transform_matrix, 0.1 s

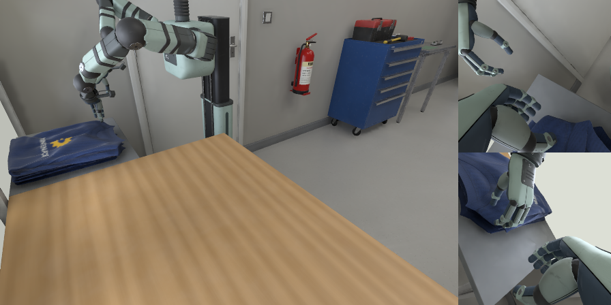R 437 -123 129, -1 0 -100, 95 32 -1, 38, tips 12 14 104, 18 64 105, 3 65 105, -10 66 102. L 478 11 77, -1 1 -100, 18 98 0, 38, tips 13 -14 105, 18 -64 105, 3 -65 105, -10 -65 102. Base. Camera 572 1156 517, -47 -71 -52, -83 55 0
right matrix: -0.325 0.946 -0.010 0.437 0.946 0.325 -0.001 -0.123 0.002 -0.009 -1.000 0.129; gripper: 0.038; thumb: 0.012 0.014 0.104; index: 0.018 0.064 0.105; middle: 0.003 0.065 0.105; ring: -0.010 0.066 0.102
left matrix: -0.984 0.177 -0.007 0.478 0.177 0.984 0.005 0.011 0.008 0.004 -1.000 0.077; gripper: 0.038; thumb: 0.013 -0.014 0.105; index: 0.018 -0.064 0.105; middle: 0.003 -0.065 0.105; ring: -0.010 -0.065 0.102
base: 0.000 0.000 0.000

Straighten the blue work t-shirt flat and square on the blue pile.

right matrix: -0.325 0.946 -0.010 0.437 0.946 0.325 -0.001 -0.123 0.003 -0.009 -1.000 0.129; index: 0.018 0.065 0.105; middle: 0.003 0.065 0.106; ring: -0.010 0.065 0.102
left matrix: -0.984 0.177 -0.007 0.478 0.177 0.984 0.006 0.008 0.007 0.005 -1.000 0.069
